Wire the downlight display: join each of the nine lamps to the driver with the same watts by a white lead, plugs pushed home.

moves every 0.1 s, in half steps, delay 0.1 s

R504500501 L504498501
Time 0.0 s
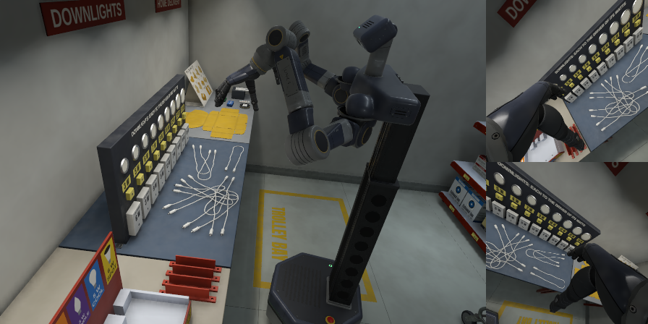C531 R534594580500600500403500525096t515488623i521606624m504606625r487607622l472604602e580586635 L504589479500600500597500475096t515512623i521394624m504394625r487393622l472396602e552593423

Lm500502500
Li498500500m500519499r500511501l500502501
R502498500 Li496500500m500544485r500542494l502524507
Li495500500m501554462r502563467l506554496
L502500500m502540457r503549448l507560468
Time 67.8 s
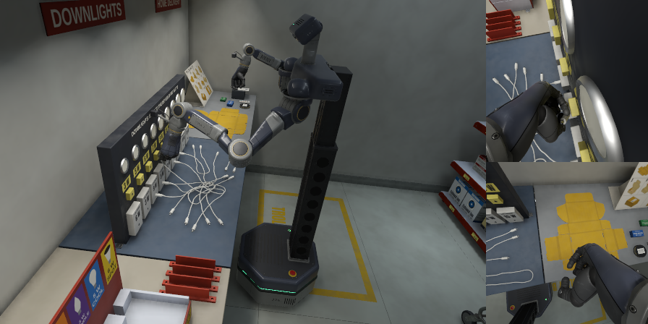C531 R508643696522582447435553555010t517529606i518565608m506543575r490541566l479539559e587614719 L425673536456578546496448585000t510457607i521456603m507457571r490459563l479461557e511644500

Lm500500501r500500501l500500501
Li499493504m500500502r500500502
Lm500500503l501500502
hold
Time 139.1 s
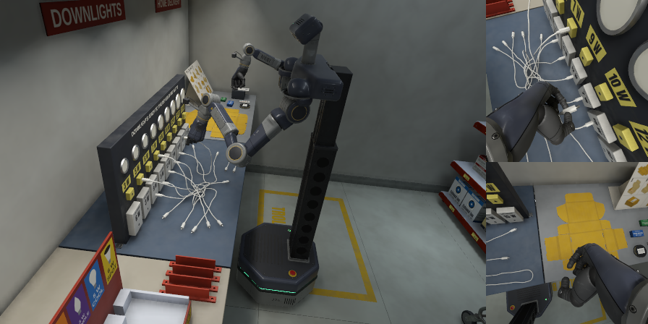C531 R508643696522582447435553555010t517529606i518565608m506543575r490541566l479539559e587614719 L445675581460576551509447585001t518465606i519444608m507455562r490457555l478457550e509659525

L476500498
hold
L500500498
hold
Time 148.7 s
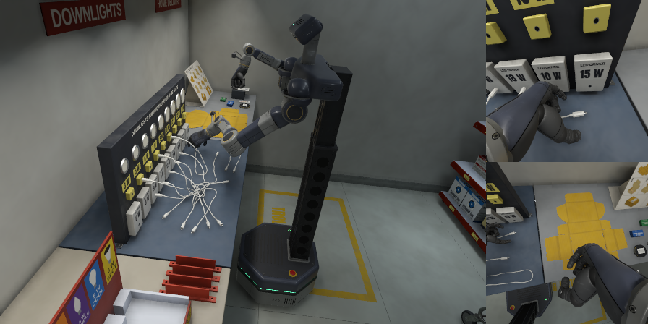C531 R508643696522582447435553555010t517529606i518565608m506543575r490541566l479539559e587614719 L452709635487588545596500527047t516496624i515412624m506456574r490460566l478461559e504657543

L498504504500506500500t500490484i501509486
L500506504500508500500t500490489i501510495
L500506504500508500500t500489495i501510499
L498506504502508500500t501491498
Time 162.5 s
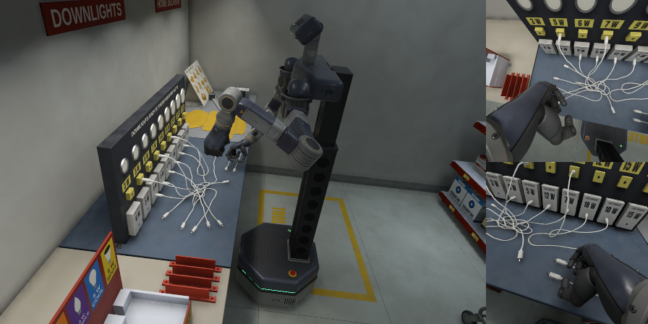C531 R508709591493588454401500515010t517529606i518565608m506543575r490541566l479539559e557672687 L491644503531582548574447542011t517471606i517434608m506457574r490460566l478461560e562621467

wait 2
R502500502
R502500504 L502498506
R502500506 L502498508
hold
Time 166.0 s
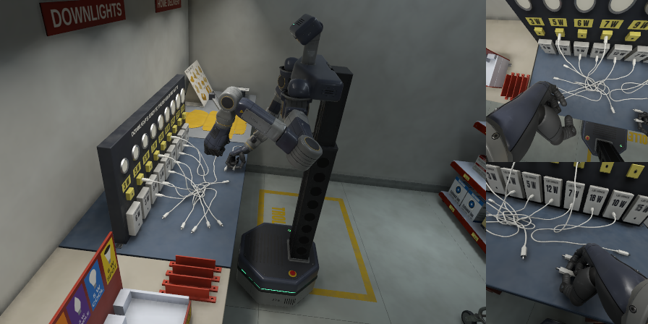C531 R507714585492588454402500518000t518536606i518557608m506543567r491540560l479540554e559676680 L491644504531582548574447542011t517471606i517434608m506457574r490460566l478461560e562621467

R475464536498524490500t501511493i503487492m500500497l500501498
R467482545498530488500t501511494m500500497r500501497l500501498
R463492549496534488500t501511494m500501498
R461496553494536490500
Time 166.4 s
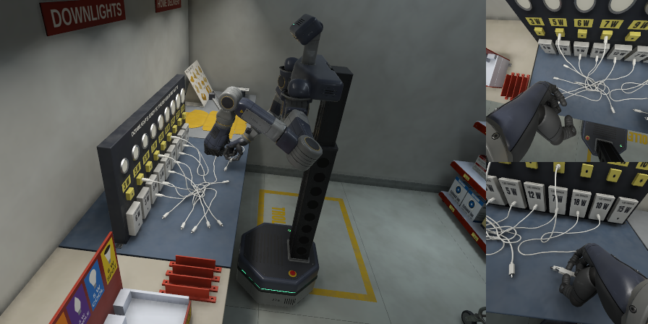C531 R500707593490588454407508536000t518535606i518557608m506543564r490541557l479541551e563678677 L491644504531582548574447542011t517471606i517434608m506457574r490460566l478461560e562621467

R461498553494536490500i503488493m500502499r499502499l500501499
R459498553494536488500
R459498553492536488500
R459496553492538490500
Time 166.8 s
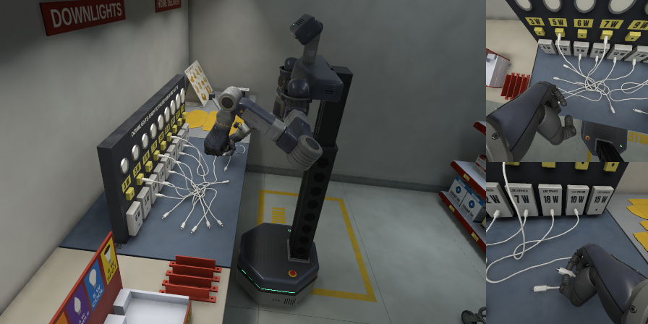C531 R491707605485587453421518559001t518535606i518557608m506545562r490543555l478542550e567681671 L491644504531582548574447542011t517471606i517434608m506457574r490460566l478461560e562621467

R461496553492536492500
R461498553492536492500t501513493i503487492e507512452
R461500553490536492500t501511494i503488493e486504474
R461498553488536492500e466496503
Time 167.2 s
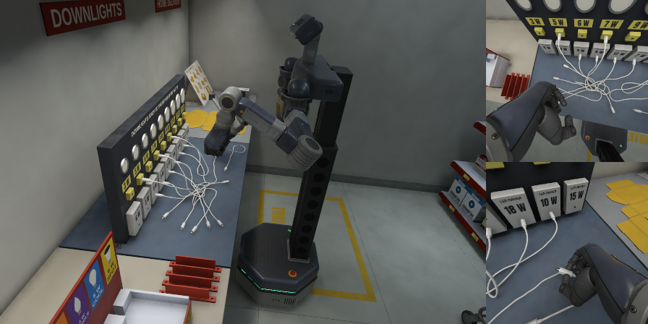C531 R482706616478585452442528576001t518535606i518557608m506545562r490543555l478542550e568684662 L491644504531582548574447542011t517471606i517434608m506457574r490460566l478461560e562621467

R459496555490538494500e456490521
R459496555490536494500e456488525
R459496553488536496500e460488523
R459494553486536498500
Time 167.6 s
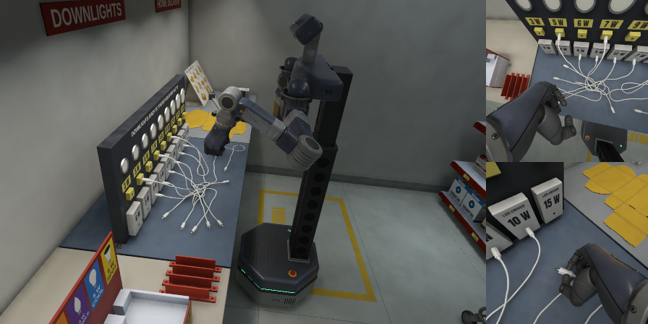C531 R472706627470583452466537586001t518535606i519557608m506545562r490543555l478542550e559681666 L491644504531582548574447542011t517471606i517434608m506457574r490460566l478461560e562621467

R461496553488536498500
R461496553488536496500
R459496553486536498500
R457500549488532500500
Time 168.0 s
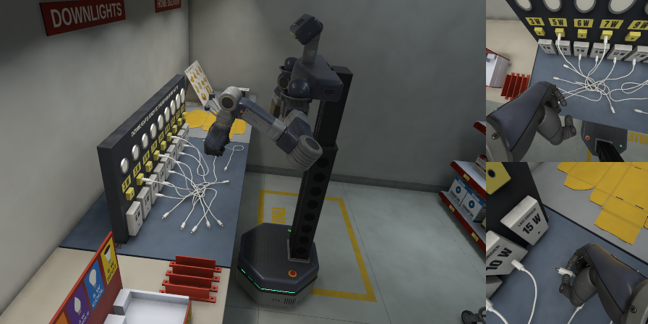C531 R463705639459579454491547588001t518535606i519557608m506545562r490543555l478542550e552679669 L491644504531582548574447542011t517471606i517434608m506457574r490460566l478461560e562621467

R455506541490526500500
R454512529492520500500e464482513
R454520519e464480511
R460520511500504502500t501513493i503487492l500500501
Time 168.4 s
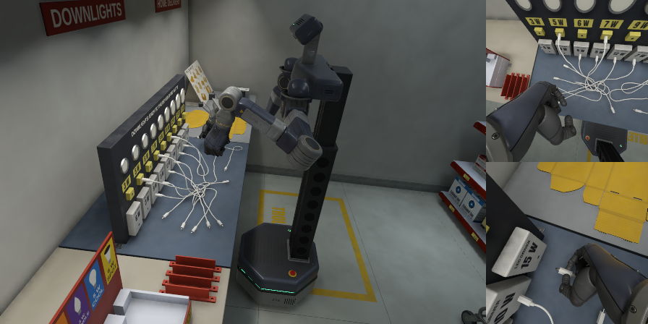C531 R452707646451576457507553585001t518535606i519557608m506545562r490543555l478542550e545675671 L491644504531582548574447542011t517471606i517434608m506457574r490460566l478461560e562621467

R470514506
R484508504t501512493
Rt501511494i503488493
hold
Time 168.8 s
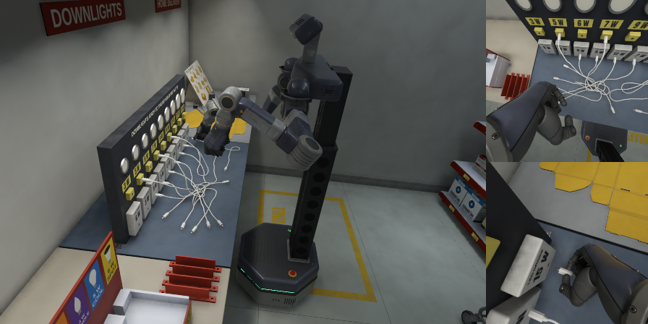C531 R446710647450576457508553585001t518535606i518557608m506545562r490543556l478542551e542674671 L491644504531582548574447542011t517471606i517434608m506457574r490460566l478461560e562621467

hold
hold
R492498504
R482498506500498500500
R480498506
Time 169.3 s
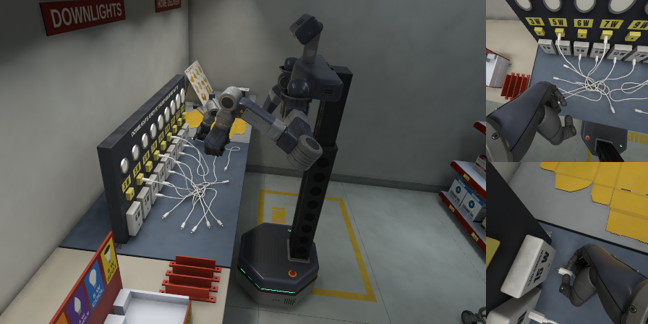C531 R445710648450576457507553585001t518535606i519557608m506545562r490543556l478542551e540673672 L491644504531582548574447542011t517471606i517434608m506457574r490460566l478461560e562621467

R488498506
R492498502
R494498502
R496496502
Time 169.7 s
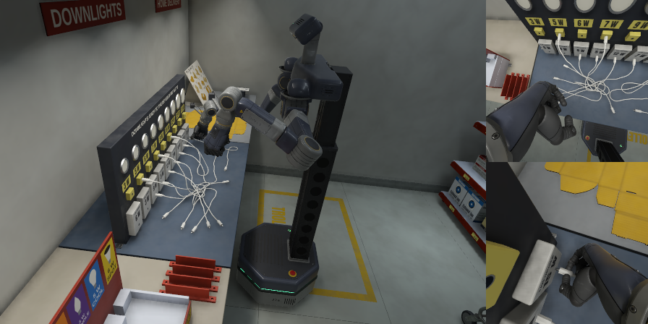C531 R442710648451576457507553585001t518535606i519557608m506545562r490543556l478542551e538672672 L491644504531582548574447542011t517471606i517434608m506457574r490460566l478461560e562621467

R496494502t502514493i503485491
R494498500t502517490i504483488
Rt503519488i505481486
R494498500t503521487i505479484
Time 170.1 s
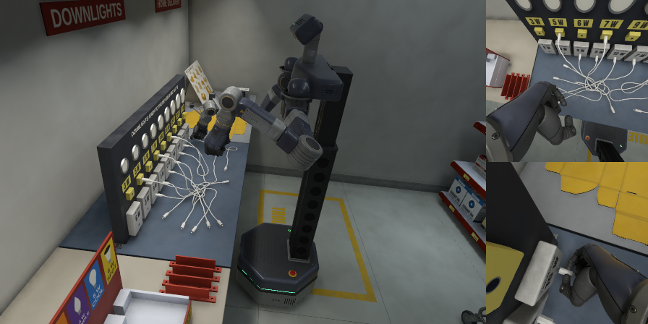C531 R441710648451576457507553585001t517536605i518557608m506545562r490543556l478542551e537671672 L491644504531582548574447542011t517471606i517434608m506457574r490460566l478461560e562621467

R494498502t504524484i506477481
R492496504t504525483i506476480
R490494504
R488492502
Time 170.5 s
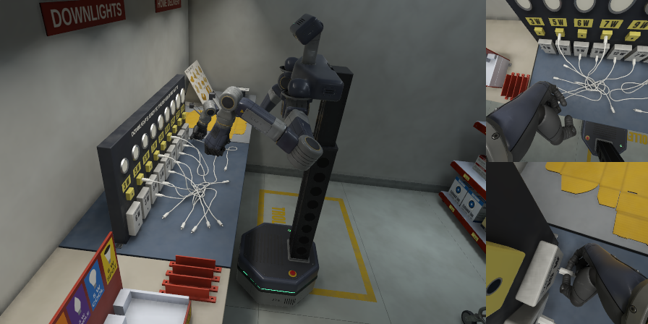C531 R441710648451576457507553585000t517536605i518557607m506545562r490543556l478542551e537671672 L491644504531582548574447542011t517471606i517434608m506457574r490460566l478461560e562621467

R486490498
R482492496
R478492496
R476490498
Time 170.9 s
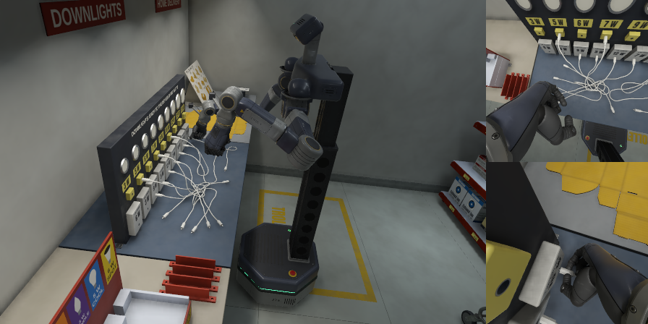C531 R439710648451576457508553585000t517537605i518558608m506545562r490543556l478542551e535670671 L491644504531582548574447542011t517471606i517434608m506457574r490460566l478461560e562621467

R478490498
R478488496
R480488496
R484490496 L498500500
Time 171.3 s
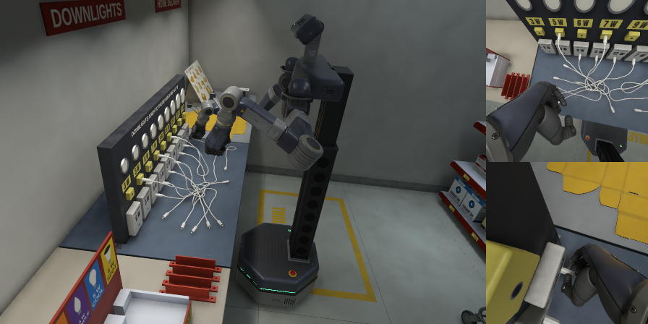C531 R439709648452576457509553585000t515538604i518559608m506545562r490543556l478542551e534669671 L492644504531582548574447542011t517471606i517434608m506457574r490460566l478461560e562621467

R488490498
hold
hold
hold
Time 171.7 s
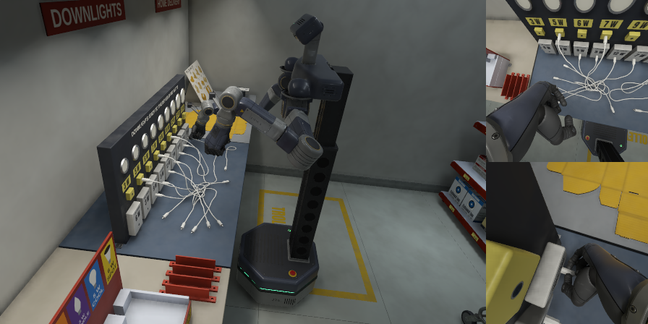C531 R439709648451576457508553585000t515538604i518559608m506545562r490543556l478542551e534670671 L491644504531582548574447542011t517471606i517434608m506457574r490460566l478461560e562621467

R494494498t505518489i505479486 L500506514500502502500
R498498500t502506497i502492497 L498516530500504504500
R498498500t500499500i500501500 L497528552498508506500
Rt500498500i500502500 L497538570498510510500
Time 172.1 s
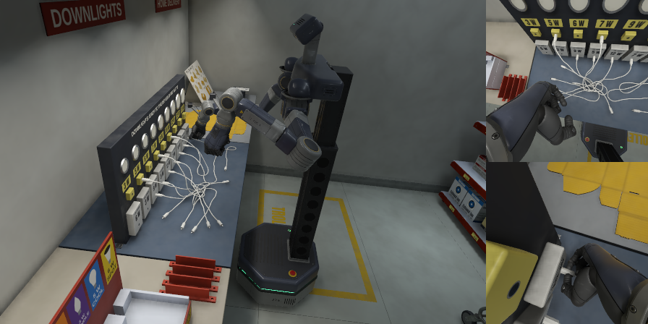C531 R439709648451576457507553585001t515537605i519559608m506545562r490543556l478542551e535670671 L491647510531583547576449540011t517471606i517434608m506457574r490460566l478461560e561624467

Rt499497501i499503500 L495544584498512512500e480534508
R502498500t500496500i500503499 L494546592500512514500e476530510
R510490504500500498500t501494501i499504499m500499505r500498504l501498503e500496510 L496548594500512514500e472532512
R520480508m500499506r500499504l500499503 L498548594500512514500e464534513
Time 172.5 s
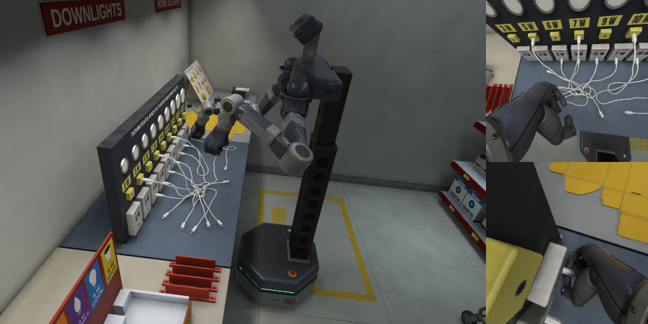C531 R439709648451576457507553585007t515532605i518564607m506545563r490542557l478541552e535670672 L489658529527586543584457533011t517471606i517434608m506457574r490460566l478461560e556631469

R544472515t502497501m500500506r500498507l501498505 L496548592500514516500e460534517
R570468519498498498500m500500506 L494548592502514516500e460534519
R582462525498492496500m500499505r500500504l501500502 L496548594502512514500
R581454531500482496500m500499504r500500502l500500502 L496548594502512514500
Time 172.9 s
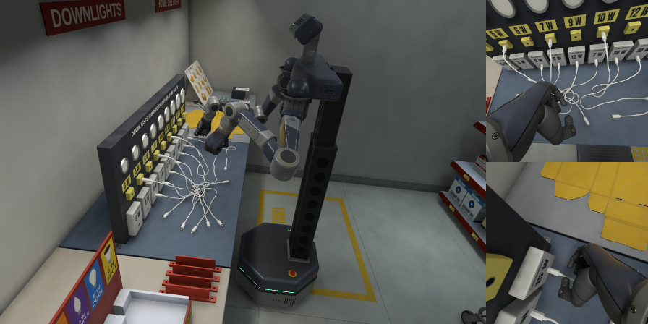C531 R452702652453576455506553585011t517529606i517566607m506544572r490540563l478539557e544674674 L487669549522588542591466524011t517471606i517434608m506457574r490460566l478461560e546639474

R575444541500474496500m500500502r500500502 L494550592502514514500
R567434549500468494500i500499500l500500502 L494550592502514514500e449536537
R563430555500464494500m500500501r500500501e523488540 L494550592502514514500e449534541
R563430555500462494500l501500501e519482546 L492548592504514514500e453538545
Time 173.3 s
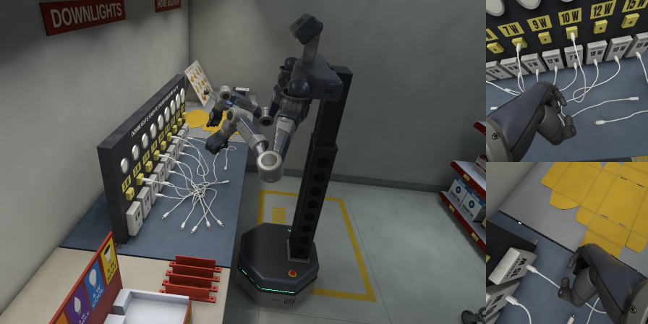C531 R467688662466578447489553584010t517529606i517565607m506544574r490540565l478539559e553674679 L486680569517590541596476513011t517471606i517434608m506457574r490460566l478461560e535647482

R563430555500462494500r500500501 L494548592504514514500e459540549
R563428555502462494500 L495548590504514514500e463540553
R563426555502462494500e515454570 L495550590506512514500e467538555
R561428555502462494500e527434588 L495550590506512514500
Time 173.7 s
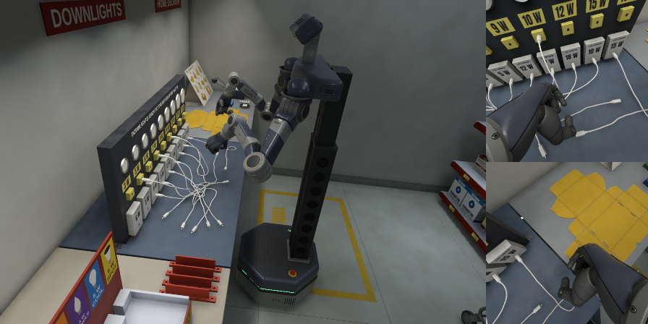C531 R481673673485579441468553579010t517529606i518565607m506543574r490540566l479539559e557668691 L484691589513590542599485502011t517471606i517434608m506457574r490460566l478461560e527655494

R561428555502462494500e538420593 L495548586506514514500
R561428553502462494500e547412587 L493546580506514512500
R563428553502462494500e553404577 L493542570506510510500
R561430551502464496500e559400565 L493538562504508510500
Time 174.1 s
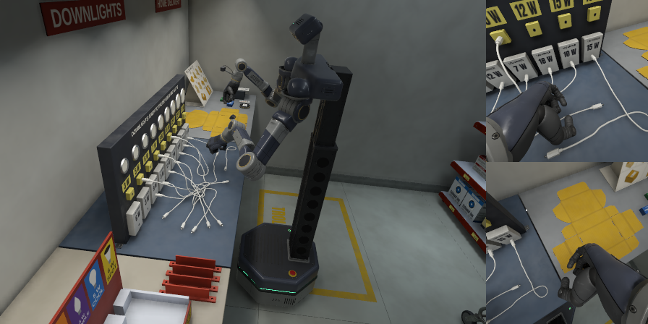C531 R495658685506581442449553568010t517529606i518565607m506543574r490540566l479539559e567649710 L483701608510589544599493491011t517471606i517434608m506457574r490460566l478461560e522662505

R557432547502466496500e561398553 L495534552504508510500
R553438541502468496500e559400539 L495528544504508508500
R540454531502476498500e548420523 L495520532504506504500
R526470518500486498500e528448510 L498514520504502502500
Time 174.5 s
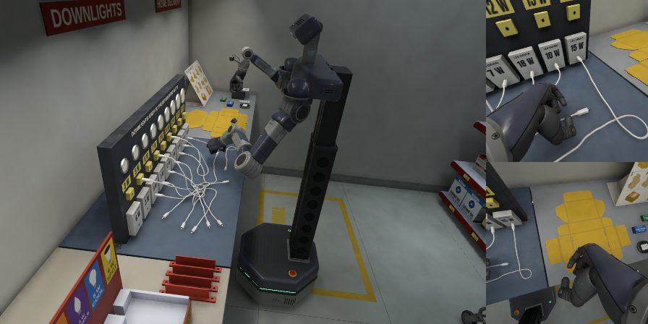C531 R507645695520582447437553557010t517529606i518565607m506543574r490540566l479539559e580629718 L482708618508589546599499485011t517471606i517434608m506457574r490460566l478461560e520665513

R514484506500492498500e512476504 L500506506502500502500
Re504490502
L500500498
hold
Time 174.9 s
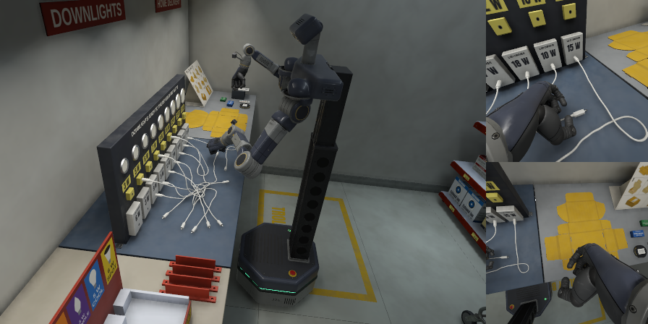C531 R508644696523582447435553554010t517529606i518565607m506543574r490540566l479539559e582625719 L482709620507588546599500485011t517471606i517434608m506457574r490460566l478461560e520666514

L502498498
hold
R502498496
R502498494
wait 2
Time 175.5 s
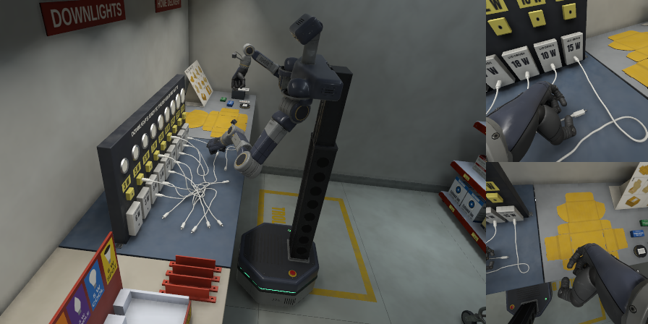C531 R508644696523582447435553554010t517529606i518565607m506543574r490540566l479539559e582625719 L482709620507588546599500485011t517471606i517434608m506457574r490460566l478461560e520666514

hold
L502506506
L504514514
L504524524
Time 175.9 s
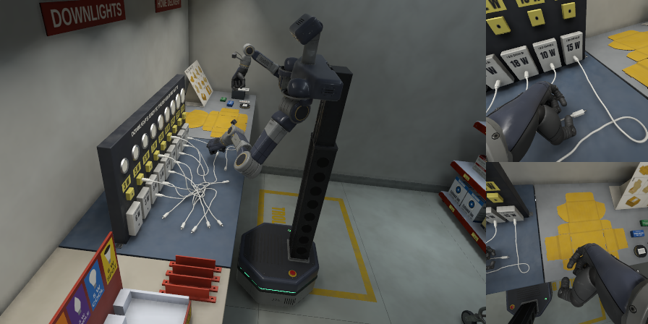C531 R508644696523582447435553554010t517529606i518565607m506543574r490540566l479539559e582625719 L482711621507588546599500485011t517471606i517434608m506457574r490460566l478461560e521666516

L504532526
L504534518
L504530506
L502522500
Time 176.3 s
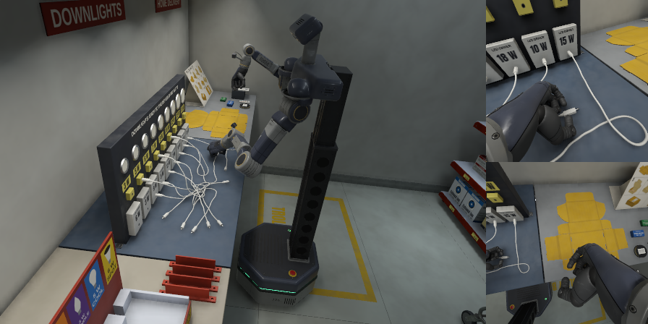C531 R508644696523582447435553554010t517529606i518565607m506543574r490540566l479539559e582625719 L482718625507588546599500485011t517471606i517434608m506457574r490460566l478461560e522669520

L502514498
L502506498
hold
Li500501500
hold
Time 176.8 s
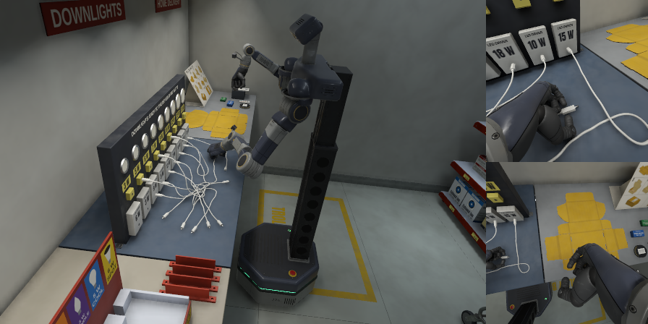C531 R508644696523582447435553554010t517529606i518565607m506543574r490540566l479539559e582625719 L482719625507588546599500485010t517471606i517435608m506457574r490460566l478461560e523670520

Lt500496500i500504500
Li500505500
hold
Lt500498500i501505500
Li501505500
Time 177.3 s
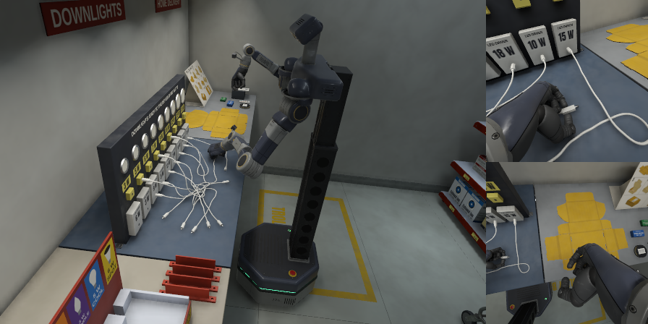C531 R508644696523582447435553554010t517529606i518565607m506543574r490540566l479539559e582625719 L482720625507588546599500485005t518468606i518439608m506457574r490460566l478461560e523670520

Lt500498500
Lt500498499i500504498
Lt501487493i502513492m500500497r500500497l501500498
Lt503477486i505520485
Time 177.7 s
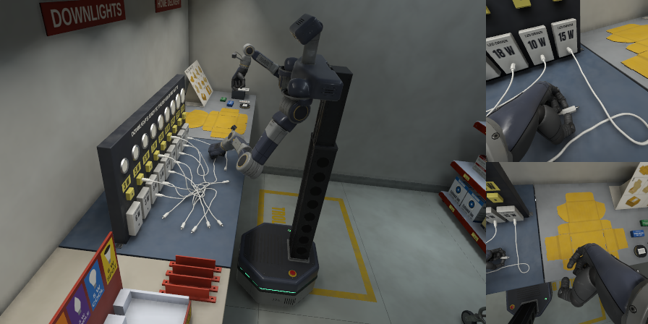C531 R508644696523582447435553554010t517529606i518565607m506543574r490540566l479539559e582625719 L482720625507588546599500485002t518466606i519443607m506457574r490460566l478461560e523670520

Lt503480488i503517488m500500497r500500497l501500497
L500498498i501517488m500500497r500500497
L500484498t503485491i503514491m500500497r500500497l501500498e490492498
L500468498t502489494i502510494m500500497r500500497l500500498e484488498
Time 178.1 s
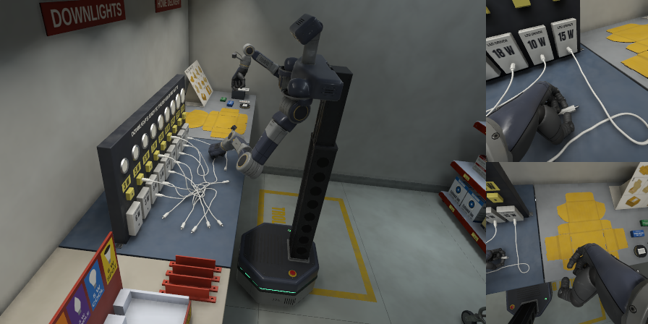C531 R508644696523582447435553554010t517529606i518565607m506543574r490540566l479539559e582625719 L482719625507588546599500485000t518465605i519444607m506457570r490460562l479461556e522669520

L500450502500496500500t501491495i502509495m500500497r500500497l500500498e482486502
L498438504500490498500m500500497l500500498e480488510
L492442508500482494500m500500497r500499497l500499498
L488454512500474490500
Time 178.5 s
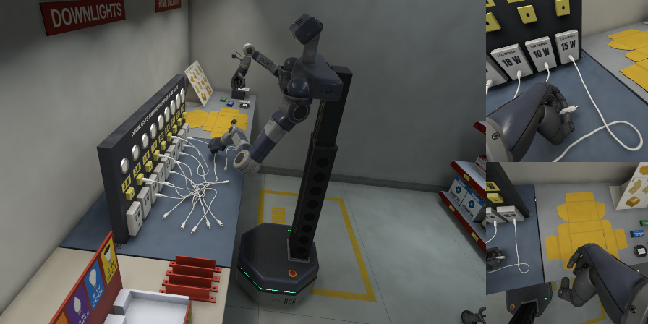C531 R508644696523582447435553554010t517529606i518565607m506543574r490540566l479539559e582625719 L481708626506588547600499490000t518465605i519443607m506457566r490460559l479460554e518667523

L486466514500470488500m500499498l500499498
L484472516500466488500
L484474516500464490500m500499498r499499499l500499499
L484474516502464490500e475486552
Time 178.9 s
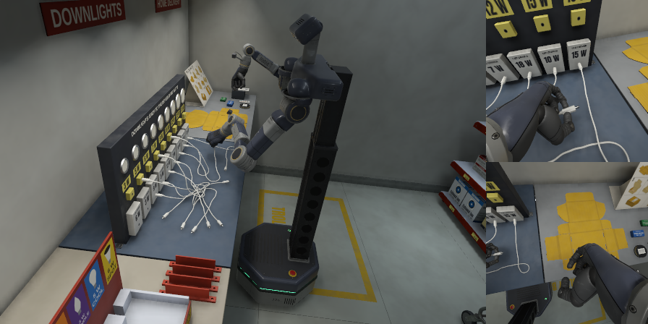C531 R508644696523582447435553554010t517529606i518565607m506543574r490540566l479539559e582625719 L477701630503588548598490514001t518465605i519443607m506456564r490459557l478459552e514667534

L484474516504464488500e475482550
L484474516504464488500t502490495r500498499
L484474516504466490500
L484474516504466490500
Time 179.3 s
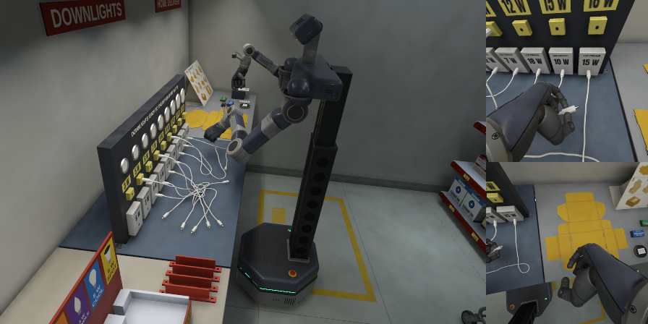C531 R508644696523582447435553554010t517529606i518565607m506543574r490540566l479539559e582625719 L473696634497587550590481539001t518465605i519443607m506455562r490457556l478458551e510663544

L484472516506464490500
L484474518506464490500
L484474518506466490500
L484474516508466490500e487472544
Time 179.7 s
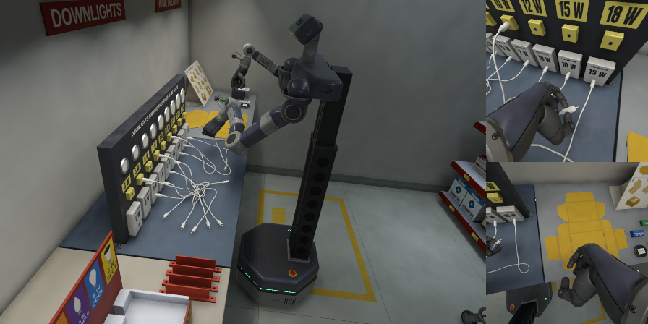C531 R508644696523582447435553554010t517529606i518565607m506543574r490540566l479539559e582625719 L469690638490585551574472561001t518465605i519443607m506455562r490457556l478458551e508659555

L484474514510464492500
L482474516510464492500
L484474516510466492500
L484472516510466494500
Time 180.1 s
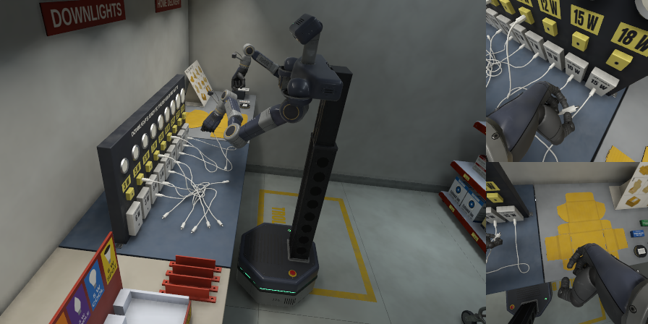C531 R508644696523582447435553554010t517529606i518565607m506543574r490540566l479539559e582625719 L465685642482582554554463576001t518465605i519443607m506455562r490457556l478458551e507654564

L484472516510464494500
L484474516510464494500
L482474518512466496500
L482474516512466498500
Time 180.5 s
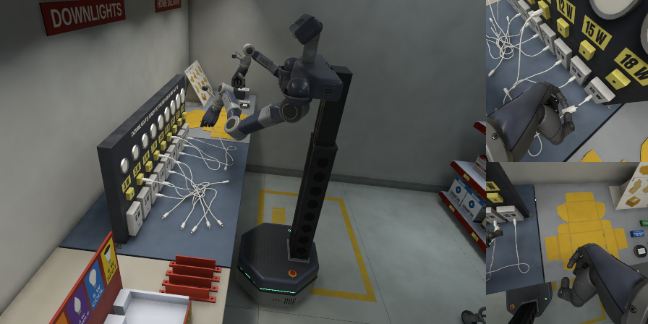C531 R508644696523582447435553554010t517529606i518565607m506543574r490540566l479539559e582625719 L460679646471579553530455584001t518465605i519443607m506455562r490457556l478458551e507648573

L480476514510468498500
L474480514508472498500
L464488509508482498500
L460494505506490500500
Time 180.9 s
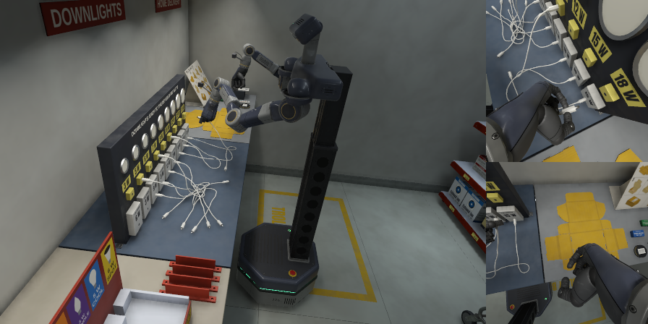C531 R508644696523582447435553554010t517529606i518565607m506543574r490540566l479539559e582625719 L454675650460576551510448585001t518465605i520443607m506455562r490457556l478458551e507641580

L466498501
L478500500
L490500498
hold
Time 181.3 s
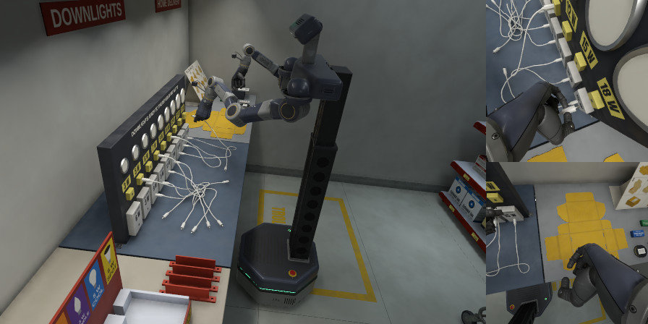C531 R508644696523582447435553554010t517529606i518565607m506543574r490540566l479539559e582625719 L447675651459575551508447584001t518465605i520443607m506455562r490457556l478458551e507638582

hold
hold
hold
hold
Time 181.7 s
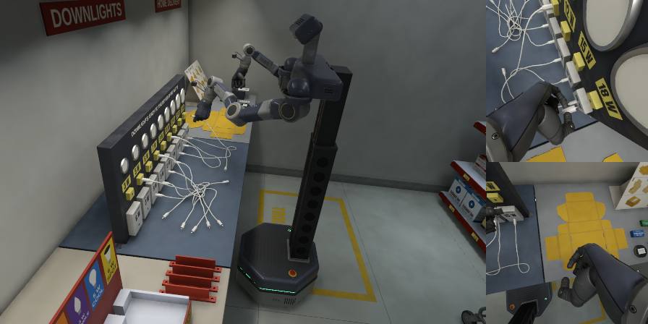C531 R508644696523582447435553554010t517529606i518565607m506543574r490540566l479539559e582625719 L447675651459575552508447584001t518465605i520443607m506455562r490457556l478458551e507638582

L502498496
L502498494
hold
L502498494
